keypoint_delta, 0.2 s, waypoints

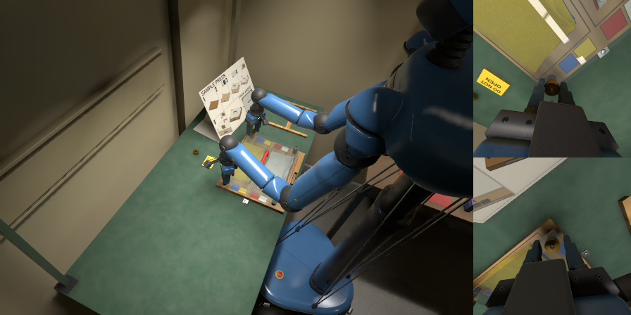R 181 1024 1077, 1 100 0, 78 0 62, 45. L 44 1026 761, 0 100 0, 21 0 -98, 30. Base. Camera 1069, 7 75 65, 100 -9 0

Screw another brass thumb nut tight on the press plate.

R499500500501501500501501500 L500499500488500506513501494 B501500500
